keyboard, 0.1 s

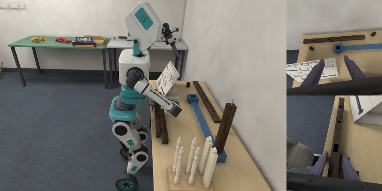R 137 936 1431, 0 82 57, 100 0 0, 46. L 312 486 1628, 50 87 4, 8 0 -100, 70. Base. Camera 958, 1 49 87, 100 -3 0

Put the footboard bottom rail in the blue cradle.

R> x40
